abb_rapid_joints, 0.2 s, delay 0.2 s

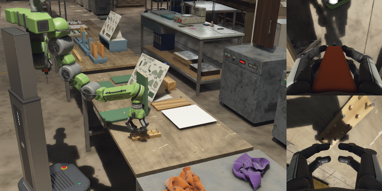R joints 63 18 24 65 129 135 130, 301 -638 68, 0 0 -100, 44 -90 1, 18, tips 19 -17 130, 18 17 130, -18 17 130, -18 -17 131. L joints 64 -16 67 66 107 163 19, 254 552 148, 0 0 -100, -92 40 0, 35, tips 20 25 145, 18 -26 146, -18 -25 146, -18 26 146. Torso joints 740. Base. Camera -705 -1968 988, 57 72 -39, 78 -62 0
T_ROB_R: MoveAbsJ [63.2,18.0,23.8,64.9,129.3,135.3,130.0], vmax, fine, tool0;
T_ROB_R: g_MoveTo 18.3;
T_ROB_R: Set_thumb [18.6,-17.3,130.4];
T_ROB_R: Set_index [18.4,17.0,130.4];
T_ROB_R: Set_middle [-18.4,16.7,130.1];
T_ROB_R: Set_ring [-18.4,-16.7,130.7];
T_ROB_L: MoveAbsJ [63.6,-15.7,67.4,66.2,106.6,163.0,19.4], vmax, fine, tool0;
T_ROB_L: g_MoveTo 34.9;
T_ROB_L: Set_thumb [19.6,24.8,145.3];
T_ROB_L: Set_index [18.4,-26.1,145.8];
T_ROB_L: Set_middle [-18.4,-25.0,145.7];
T_ROB_L: Set_ring [-18.4,25.6,146.0];
Set_torso [740.1];
Set_base [0.0,0.0,0.0];

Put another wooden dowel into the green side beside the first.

T_ROB_R: MoveAbsJ [62.9,18.3,23.6,64.7,129.4,135.1,130.3], vmax, fine, tool0;
T_ROB_R: g_MoveTo 18.4;
T_ROB_R: Set_thumb [18.6,-17.4,130.4];
T_ROB_R: Set_index [18.4,17.2,130.1];
T_ROB_R: Set_middle [-18.4,17.0,130.3];
T_ROB_R: Set_ring [-18.4,-17.0,130.2];
T_ROB_L: MoveAbsJ [63.2,-15.4,67.4,65.9,106.4,163.1,19.6], vmax, fine, tool0;
T_ROB_L: g_MoveTo 20.1;
T_ROB_L: Set_thumb [18.8,-6.2,130.8];
T_ROB_L: Set_index [17.4,17.0,123.8];
T_ROB_L: Set_middle [-19.4,18.0,122.6];
T_ROB_L: Set_ring [-19.4,-17.4,123.0];
Set_base [0.2,0.0,0.0];
